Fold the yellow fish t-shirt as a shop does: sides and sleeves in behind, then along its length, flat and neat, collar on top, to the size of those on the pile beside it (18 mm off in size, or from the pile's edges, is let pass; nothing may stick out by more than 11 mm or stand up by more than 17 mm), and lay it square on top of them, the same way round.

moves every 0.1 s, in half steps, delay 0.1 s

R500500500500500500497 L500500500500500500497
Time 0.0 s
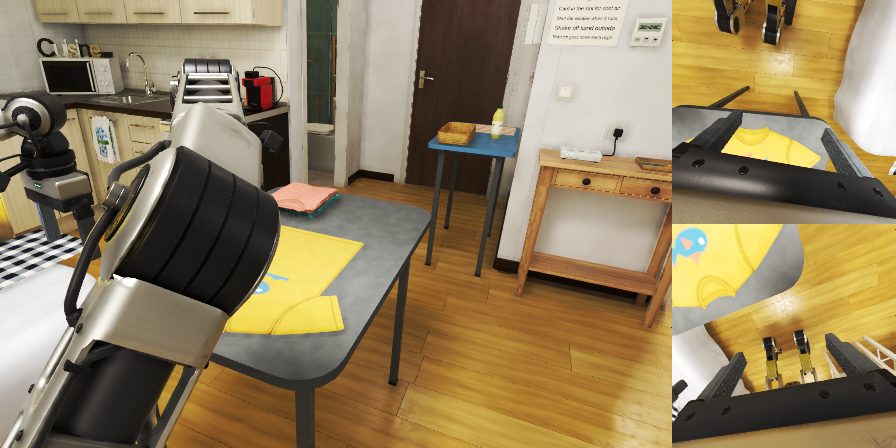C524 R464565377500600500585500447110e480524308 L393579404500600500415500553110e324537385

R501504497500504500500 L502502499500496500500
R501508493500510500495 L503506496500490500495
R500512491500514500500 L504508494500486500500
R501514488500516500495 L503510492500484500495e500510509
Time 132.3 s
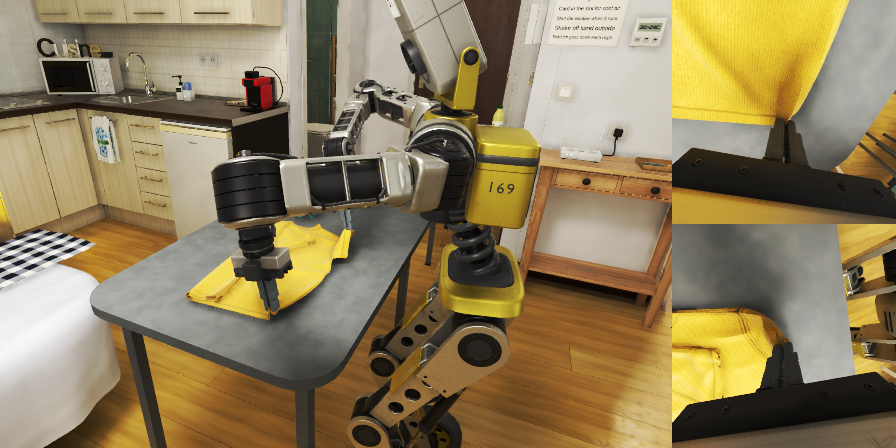C524 R511614506519598490585479452003e528536573 L470626430520598490591478465004e474541373

R463484516495494491500 L487494505495500491500
R463486515494494492500 L487494505495500491500
R461488516494492492500 L488494506495500491500
R461494516495492494500 L488498506495500491500
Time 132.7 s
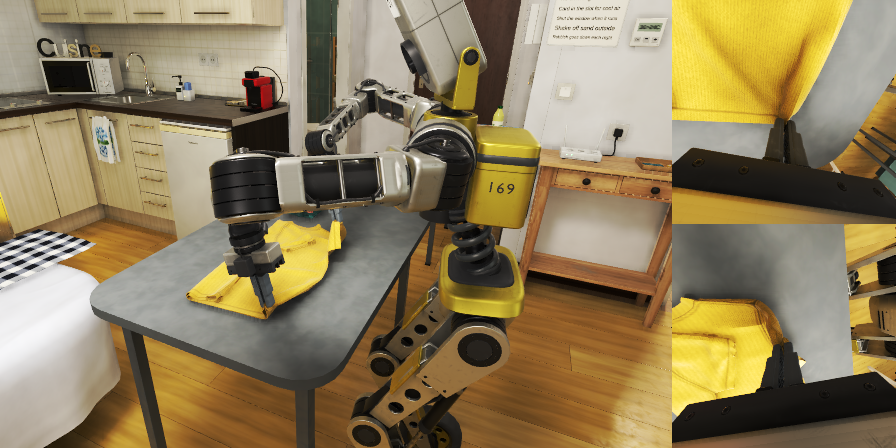C524 R503610509525596487586472457003e527536573 L467624431526596487589471466004e473541377

R461498516495492494500 L486500507497500490500
R462504517494492492500 L485500505497500490500
R461508516494492492500 L485502505495500491500
R459510516495494494500 L485504505495500491500
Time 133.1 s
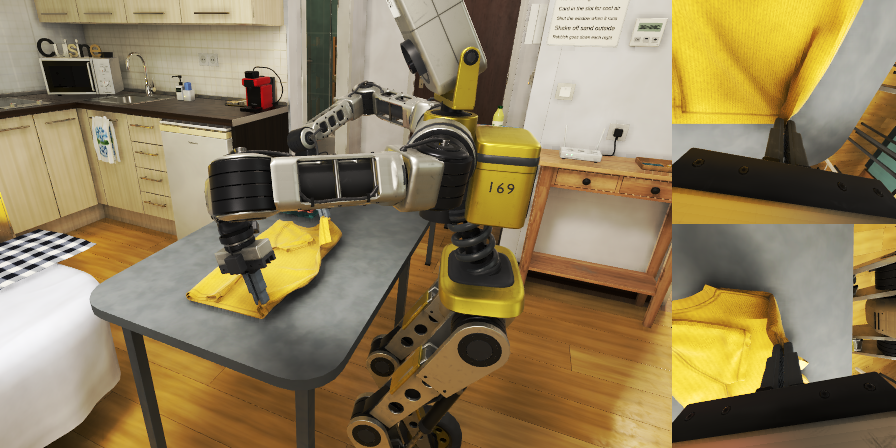C524 R494610513532594485586465463003e524538571 L464624433533593484587464467004e471543382

R459512516495494494500 L486504507495500491500
R463516516495492494500e480510483 L487504505496500493500
R465516515493492495500 L487504505496500493500
R469516514495494494500 L489506505496500493500
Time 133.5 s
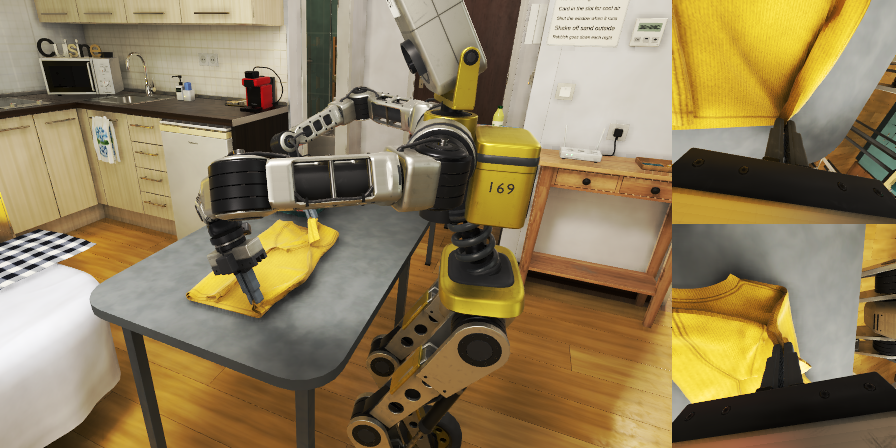C524 R486613516537591482586459470003e520541567 L461625434538590481585458468004e469545387

R471516513495494494500 L489506505496500493500
R473516509495494494500 L489506505496500493500
R476518510495496496500 L491504505496500493500
R478520509495496496500 L491506505496500493500
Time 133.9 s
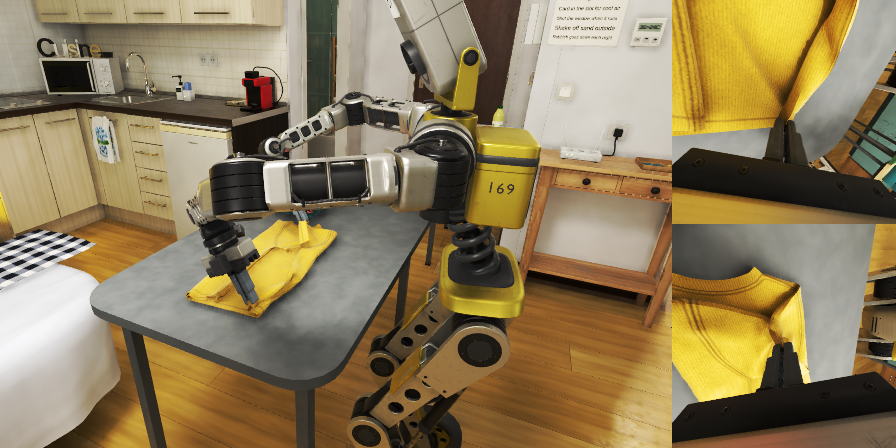C524 R480616519542588480585454475003e516545563 L459626435543588479582452469004e468547392

R479520508495496496500 L490506503496500493500
R481520507496496497500 L492506502497500495500
R483520506496496497500 L493506504497500495500
R485520505496498497500 L493506504497500495500
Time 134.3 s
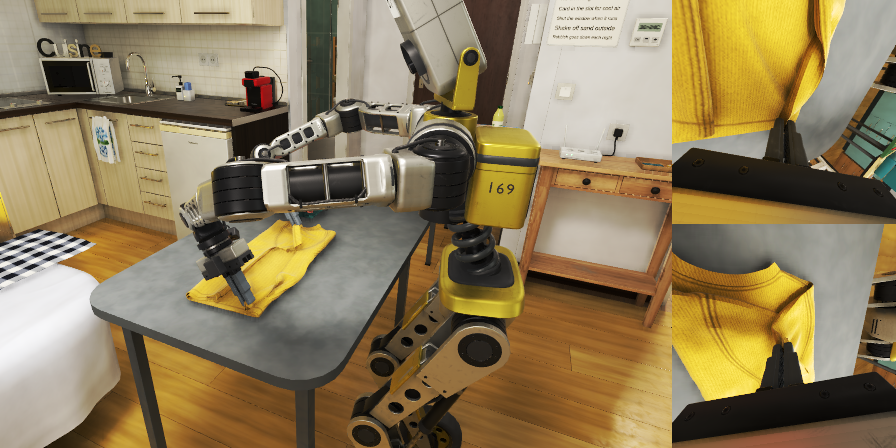C524 R475621521545586478584451479003e512550559 L457628436547585477580448471004e468550396

R487520505496498497500 L495506503497500495500
R489518505496496497500 L496506500498500496500
R491516505498496496500 L495506503498500496500
R491516505498498496500 L495506503498500496500
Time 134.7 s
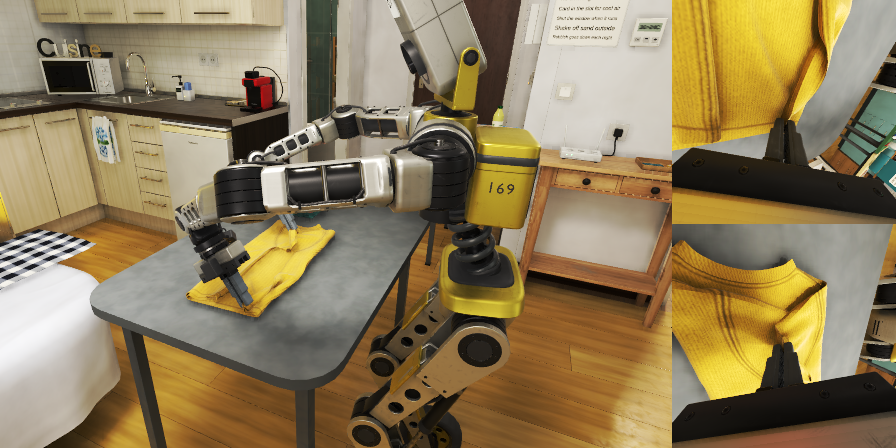C524 R473625522548585477584448483003e510553556 L455629436550583476578444471004e467552399

R493514504 L496504502498500496500
R496508502
hold
hold
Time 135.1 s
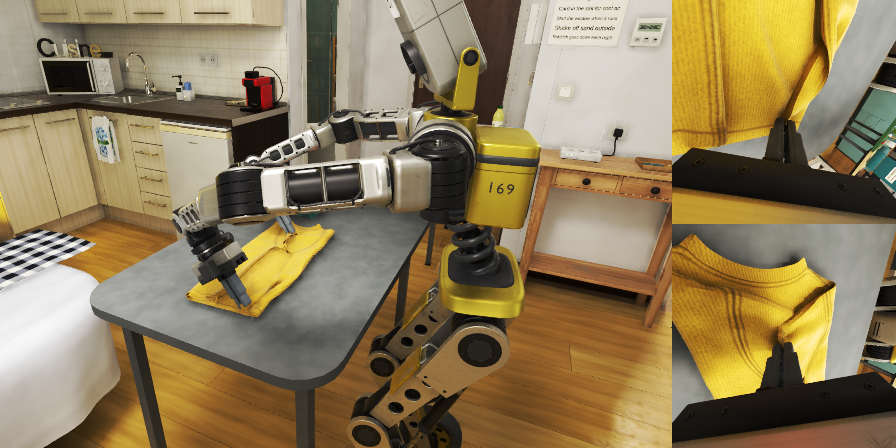C524 R471627522549584477583447483003e509555554 L455629437552582475577443472004e467553401

hold
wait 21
R496500500 L497496499502500499500
R492500502499498498500 L493494499
R490500503 L490494498
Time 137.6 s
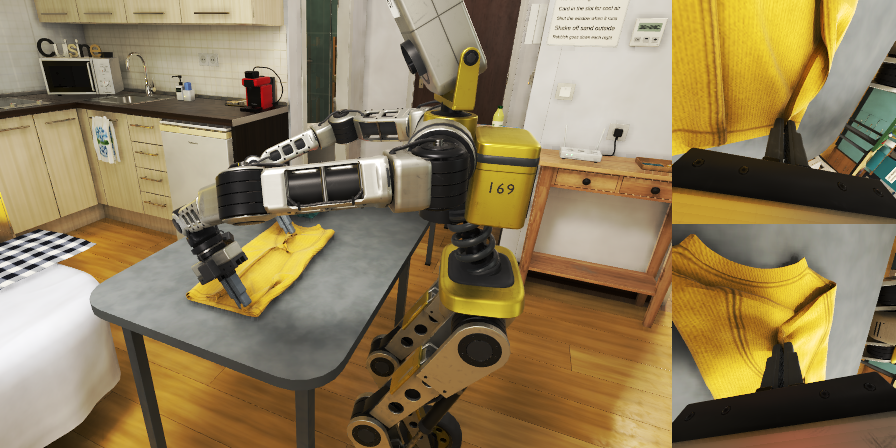C524 R471627522549584477583447484003e508555553 L454629437552582475577443472004e467552400

R493500504 L491496500
R495502503 L494498501
R495502503500500500511 L496500500500500500512
R495500503 L496500500
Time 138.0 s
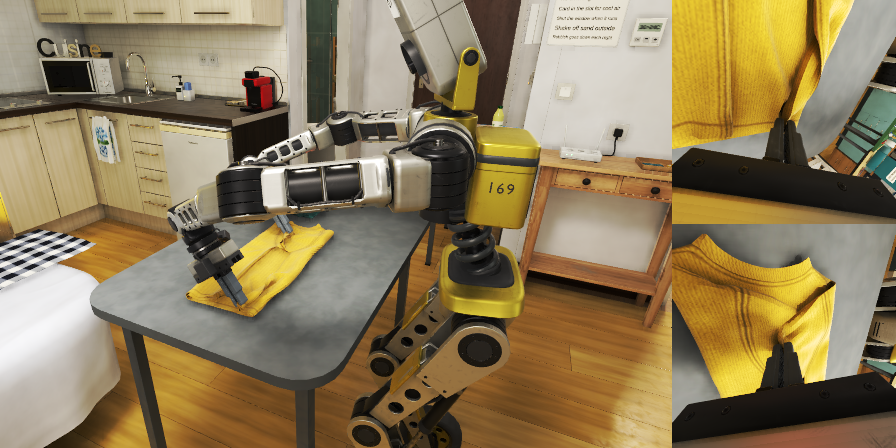C524 R469627523550583477583446484006e508556551 L453628437552582476577443472004e467552401

R495498503500500500508 L495498503500500500514
R492498502 L493498504
R490498503501500502500 L491498505
R484500504503500505500 L486500507
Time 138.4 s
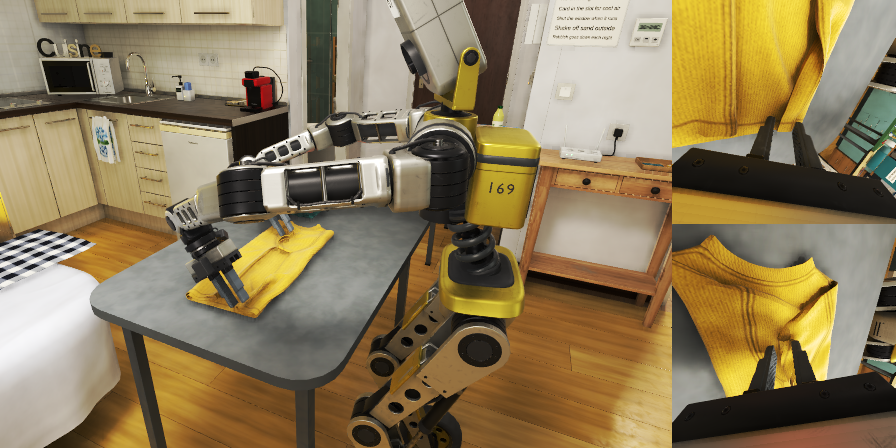C524 R468627524550584477583446484022e507556550 L451628437552582476577443472026e467553403

R476502506504500512500 L479500511
R471502506505500515500 L472500512
R470502507507500514500 L469500514
R468500507505500509500 L467496515
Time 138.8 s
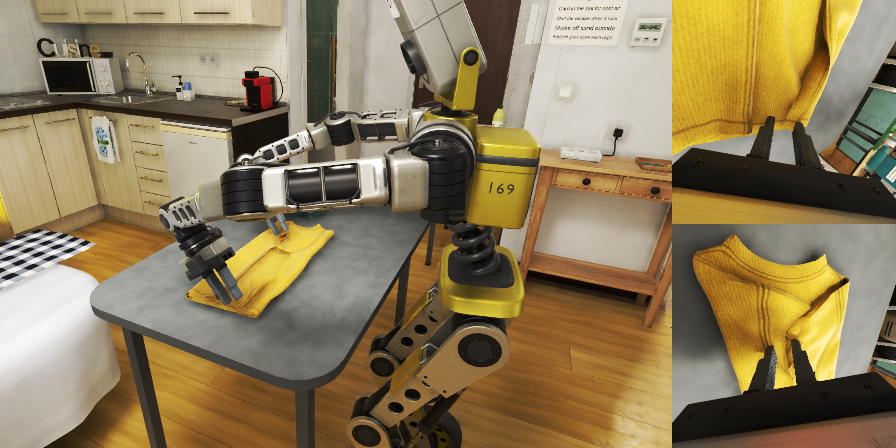C524 R463627525543588480587454482022e506555549 L446628440552582476577443472026e468555410

R467496510502500504500 L469494514
R475490508503500505500 L479490511502500504500
R487486505504502507503 L486486507505500509503
R492482506505504511500 L488482504505500513500
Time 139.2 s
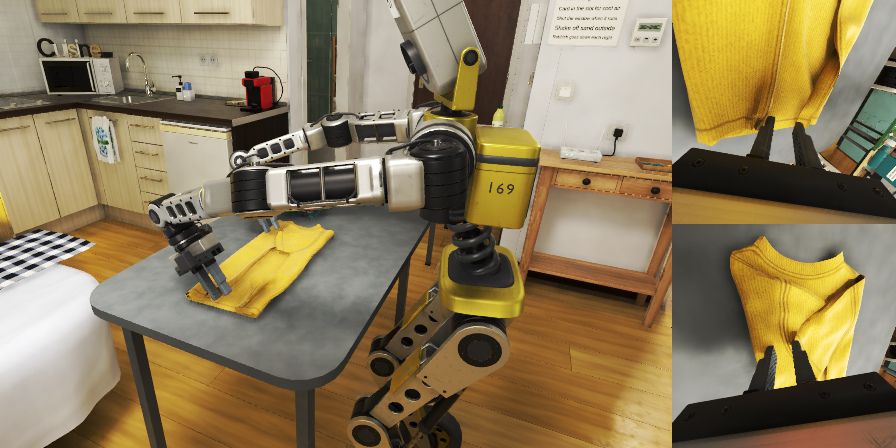C524 R457625527538591482589459481025e504554546 L440626442550584477578445471029e468555415

R490480507508504512500 L488480504505500515500
R493474508508504512500 L487476502508500516500
R496470506507504514503 L488474499508500516500e496458462
R502468508507506514500 L489472497509500518500e498456456
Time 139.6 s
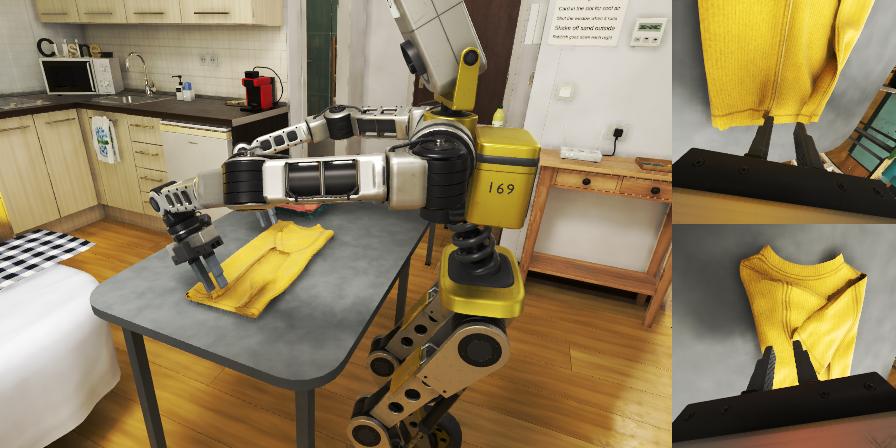C524 R455621528530594486592468476028e507548552 L438621443541589481583455468029e467548407

R507466510507508514500 L488470495510500520503
R517464511509510513500 L488470490511500521500
R528462515509510513504e540456547 L487468488509500522503
R536462518507508514500e544454547 L486466487510500520500
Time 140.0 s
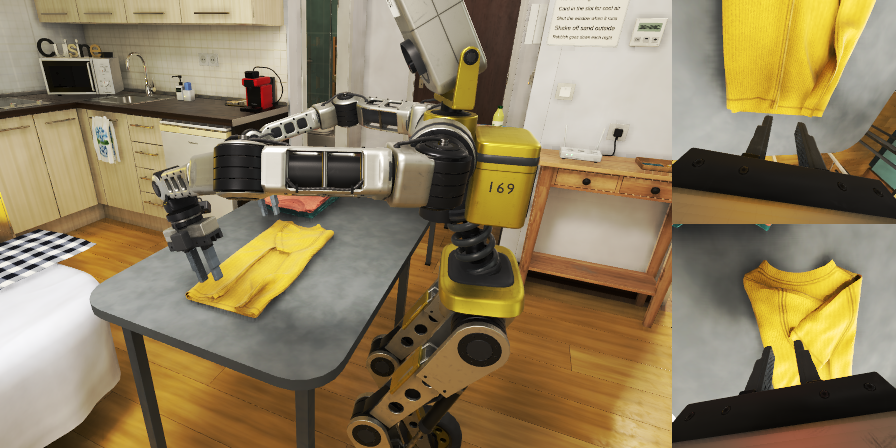C524 R458613530519598491593480469032e514540561 L435615441527596488589471465033e468540396

R542462517506508512500 L487468484510500520500
R548464518506508512500 L486470480510498520500
R550466519506508512503 L487472480509500518500
R549470517507508510500 L488476481506500517500
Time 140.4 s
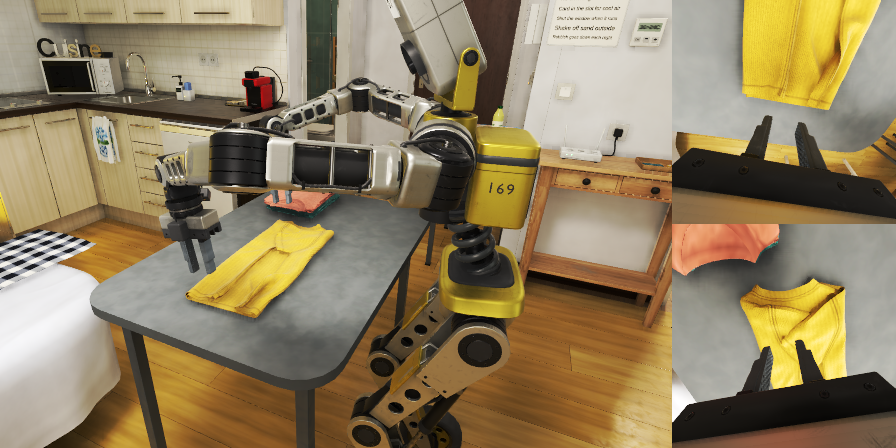C524 R467605534507600495592491462035e526532571 L432608438512599495593487464033e470534385

R547474517506506508500 L488478481505500515503
R540478513504504507500 L489482483505500511500
R534482510503504505500 L494486488505500509500
R521490505 L496492493
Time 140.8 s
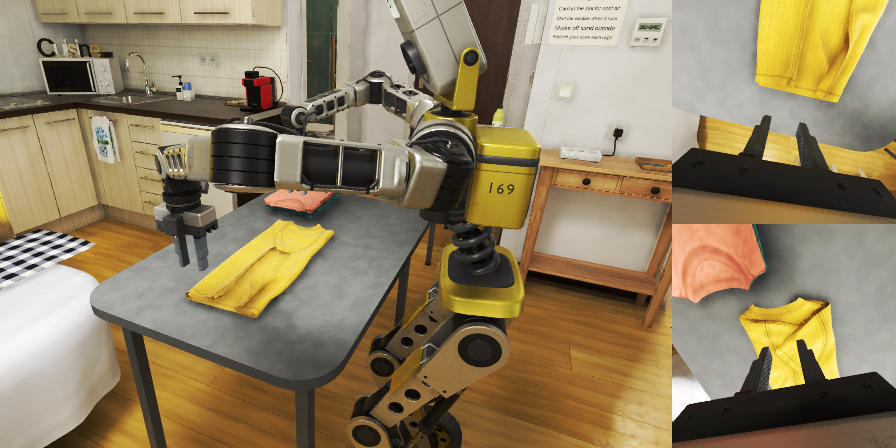C524 R477600537500600499591499458035e536529577 L430604434502600500593498464036e473532378

hold
hold
hold
hold
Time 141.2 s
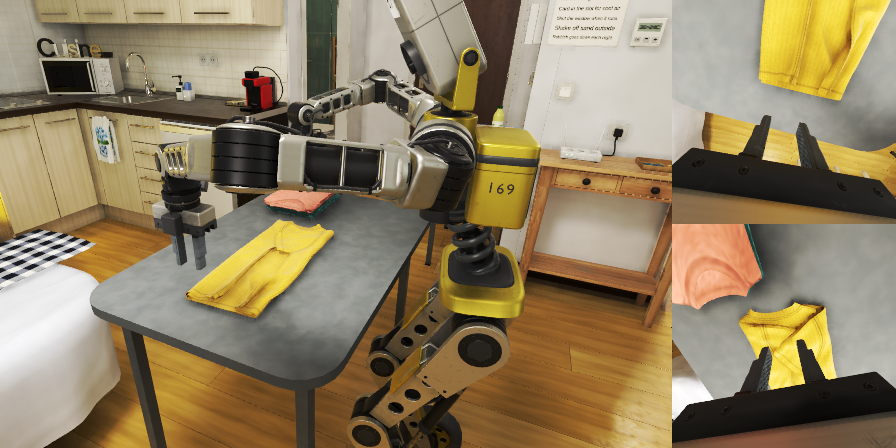C524 R479599538500600500591500458035e537529578 L430603433500600500593500464036e473532378

hold
B499500501
B499500505
B500500509
B501500513
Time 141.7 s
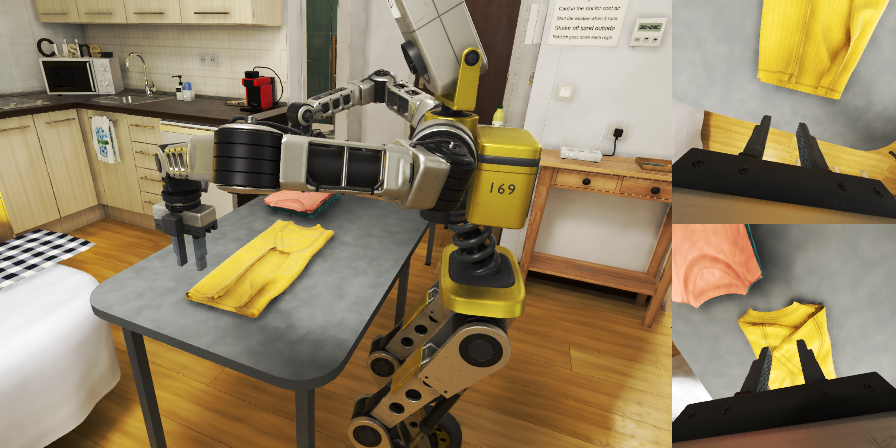C524 R478599536500600500591500459035e536529577 L431603431500600500594500465036e475532377

B500500513
B500500511
B500500507
hold
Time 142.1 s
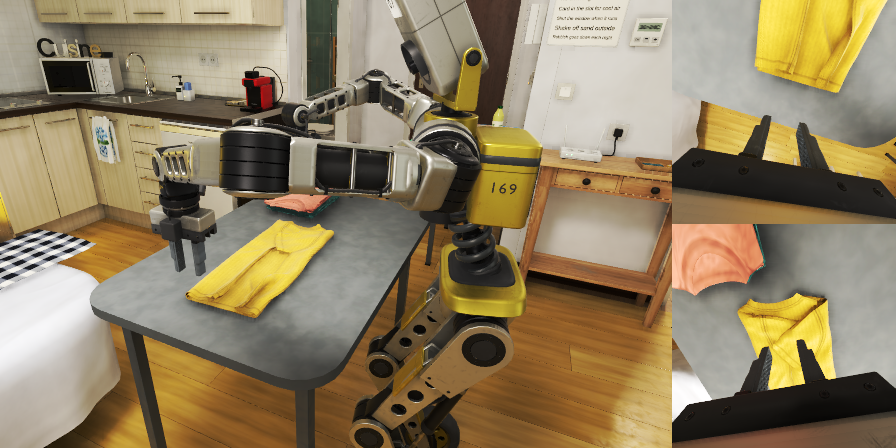C524 R475599533500600500592500462035e531529576 L431603427500600500595500468036e477532374

hold
hold
hold
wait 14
R502500495500496500500 L514502502500490500500
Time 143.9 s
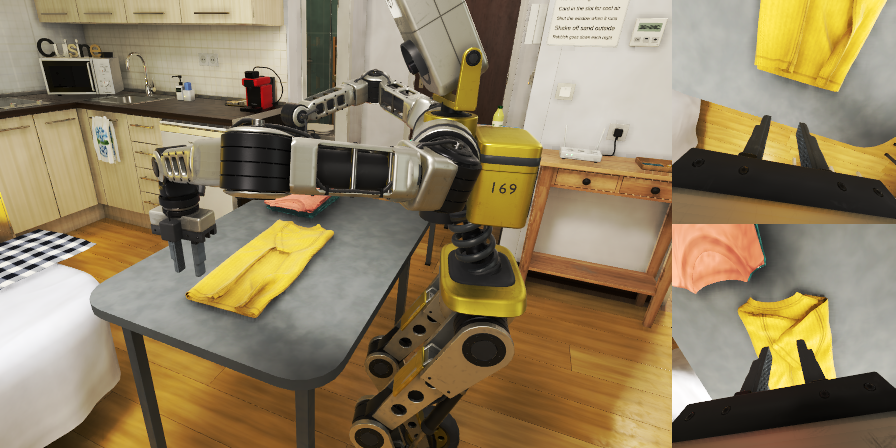C524 R475599533500600500593500462035e531529576 L431603427500600500595500469036e477532374

R503500489500492500500 L529504503500482500503
R506500486500490500500 L538504503500476500500
R506500486500490500500 L539506505500474500500
R506500486500488500500 L541506506500472500500
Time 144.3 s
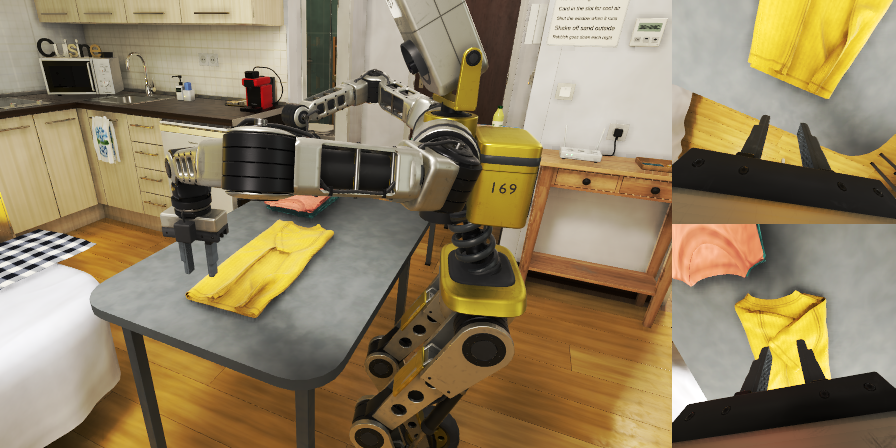C524 R476599531500600500595500468035e531529575 L439604428500600500599500484039e479531371

R507502483500486500500 L541508506500470500503
R509502482500486500500 L542510508500470500500
R507502483500486500500 L544512507500468500500
R506500481500486500500 L543512509500464500500
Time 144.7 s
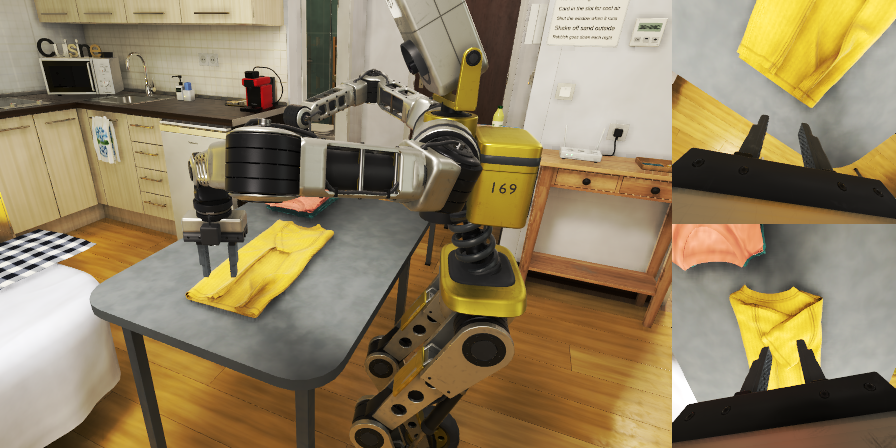C524 R478599527500600500598500480035e530529575 L449607429500600500599500511042e480531368

R508500480500484500500 L542514512500464500504
R508502480500484500500 L539516514500464500500e499494503
R507502478500484500500 L537516515499462498503
R509502478500482500500 L533518517500460500500
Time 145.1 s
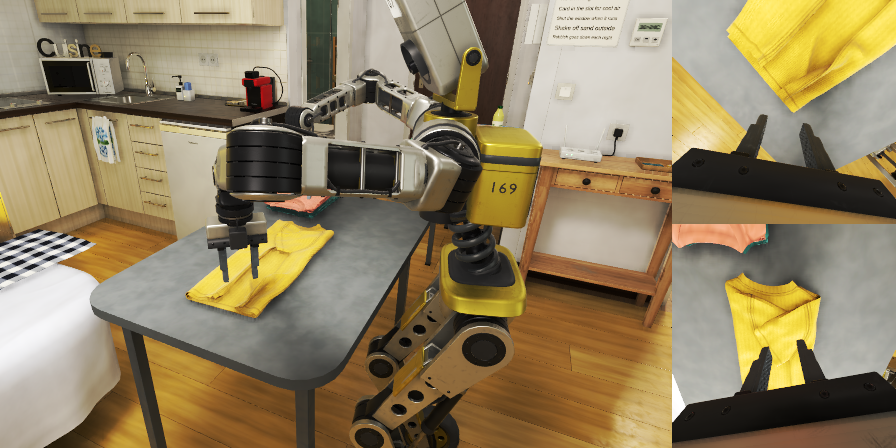C524 R479600523500600500600500490035e528529574 L456609432500600500594500535049e480530368

R509502478500480500500 L530520519502460499500
R508502476500480500500 L523520522502460499500
R508504476500480500500 L519520524500460500503
R508504476500482500500 L518522527500462500500
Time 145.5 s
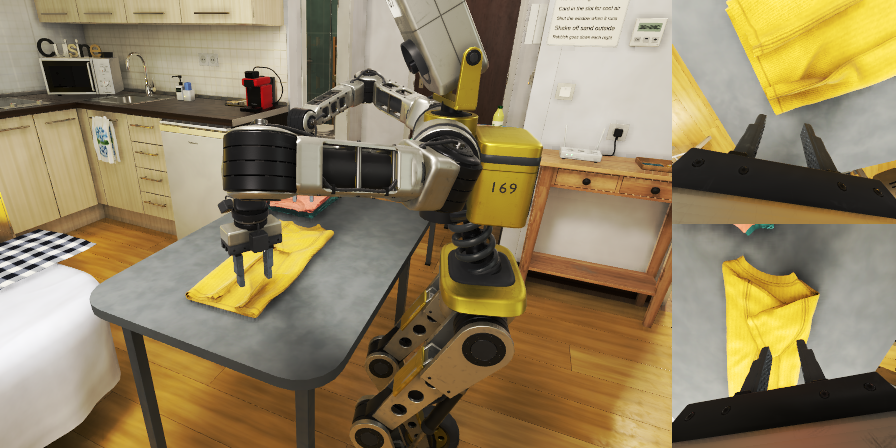C524 R481600517500600500600500506035e525529572 L462614437500600500579500562052e478532372

R508502476500480500500 L518524527500462500500
R508502476500478500500 L517528525500462500500e486506530
R508504476500480500500 L516528523500462500503e487506531
R508504476498480501500e489492488 L513526520500464500500
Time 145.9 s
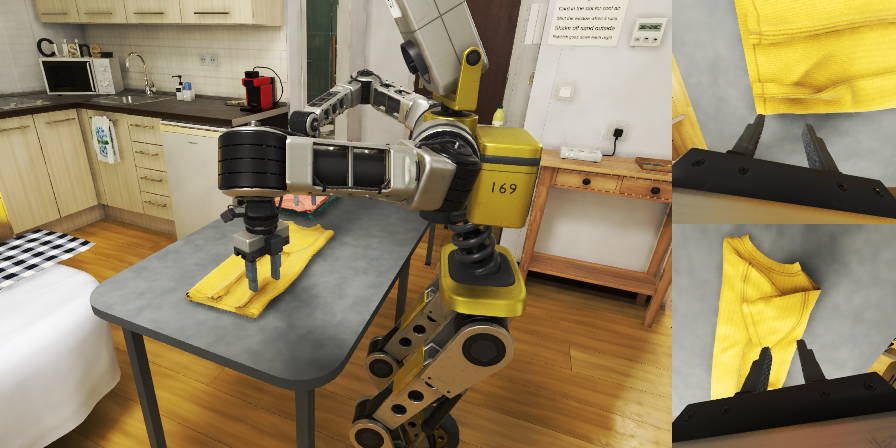C524 R483601512500600500598500521035e522529570 L466620442500600500558500581055e475533378

R508504476498478501500e486496487 L508524516500468500500
R508502476500478500500e484502486 L505522509500474500500
R508504476500478500500e486498487 L502522504500480500500
R506504477500478500500e486500487 L500520500
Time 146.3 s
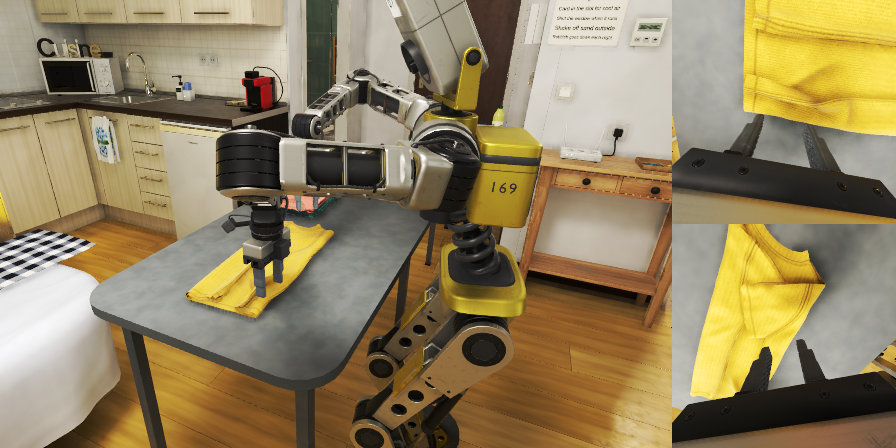C524 R484602507500600500593500537035e520528567 L467625444500600500540500591055e474536381

R506504477500478500500 L498516501
R507504478500480500500 L496514502
R508504480500480500500 L495514503
R510506479500478500500 L488512504
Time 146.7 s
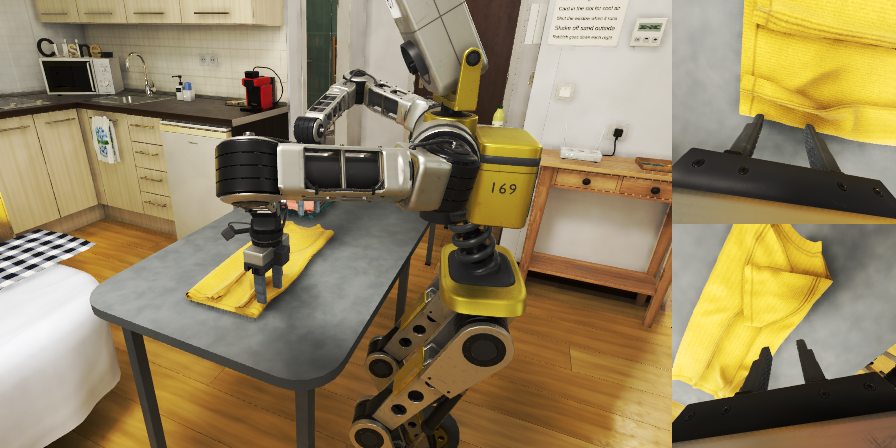C524 R486603502500600500586500551035e517529564 L466628445500600500540500592055e473538382

R507506478500478500497 L483510506
R505506479500480500500 L480506510
R506506481500480500500 L477504512
R506506481500480500500 L475504513
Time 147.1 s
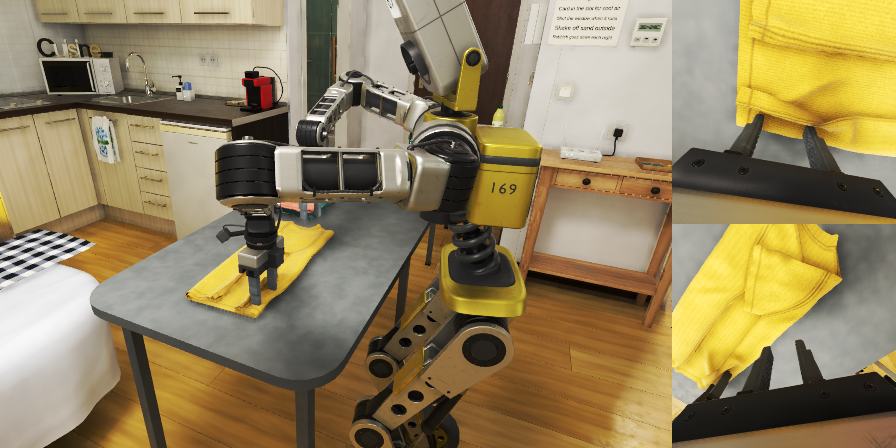C524 R487604498500600500577500564032e514529562 L462630447500600500540500592055e472539385

R505506479500480500500 L474502511
R503506479500480500500 L472500512
R501506479500482500500 L473500514
R501506479500482500500 L473500514
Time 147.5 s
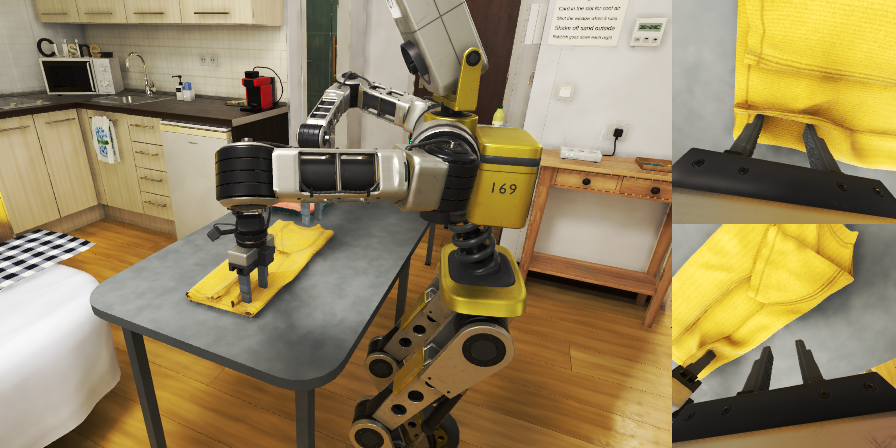C524 R488605493500600500566500575032e511530558 L456630449500600500540500592055e471541388

R501508479500482500500 L472498512
R499508480500484500500 L472492512
R496506479500484500500 L472486512500500500490
R494506476500486500500 L461476507500500500490
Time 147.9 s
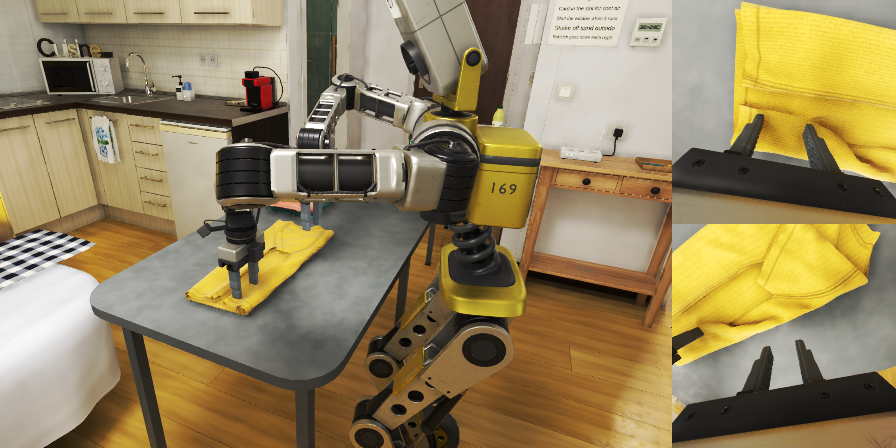C524 R488607488500600500556500583032e508531555 L450628452500600500540500592054e471541391

R494508474500486500500 L447466498501500502490
R492508475500486500500e485498474 L434464493501500502495
R489508474498486501500 L427470493500500500489
R489508474498488501500 L429486493
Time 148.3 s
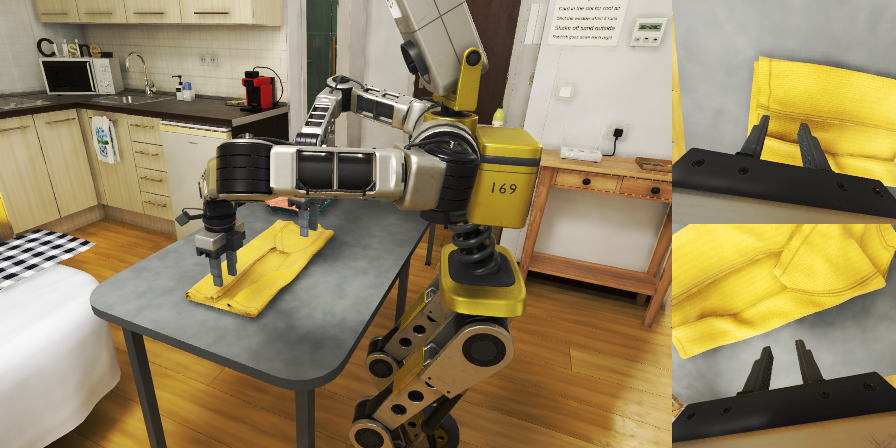C524 R486608483500600500547500588032e504532549 L437621451500600500540500592033e470540393

R490508476500490500500 L442498496
R493508477500490500500 L458506497
R492506479500490500500 L475508499
R494504488 L488506499
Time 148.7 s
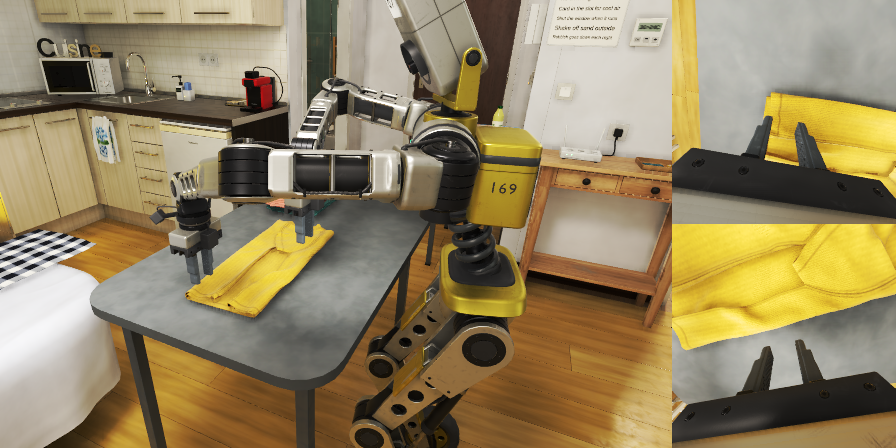C524 R484610478500600500540500592032e501533544 L427622451500600500540500592033e470543398

L496502500
hold
hold
R495500491
R488502481
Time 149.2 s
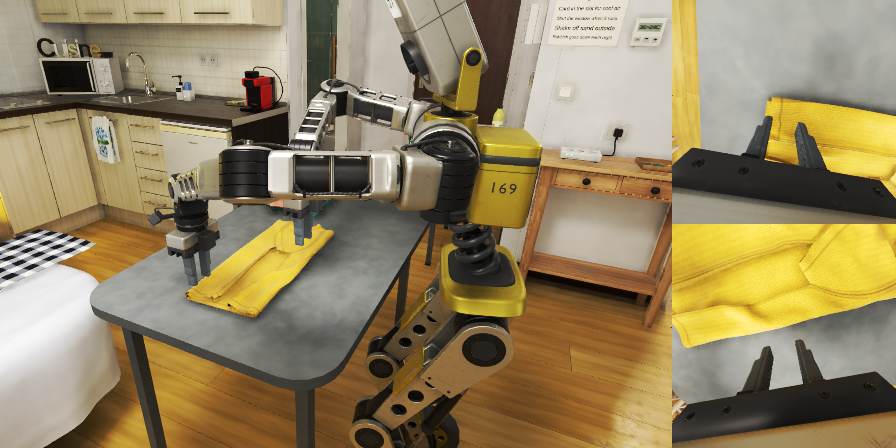C524 R483610477500600500539500592032e501534543 L426622451500600500540500592033e470544398

R484504472
R481506467
R476508461
R472510454
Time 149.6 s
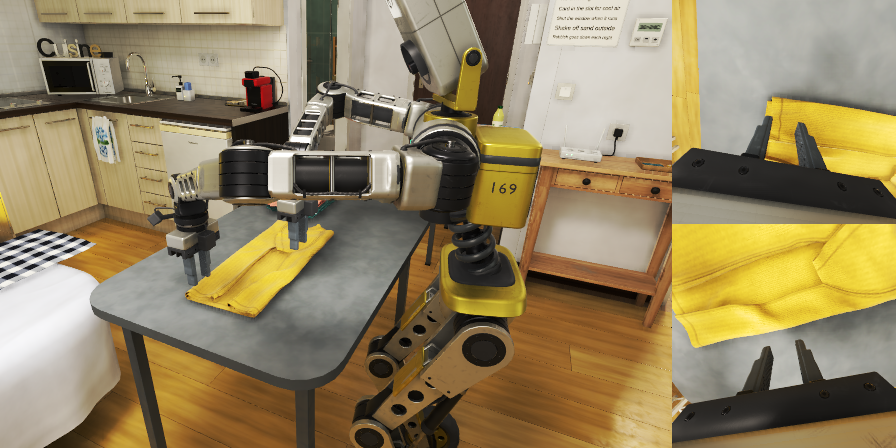C524 R480611471500600500539500592032e498536536 L426622451500600500540500592033e470544398

R469510448
R467512445
R467514445497500499500
R465514444
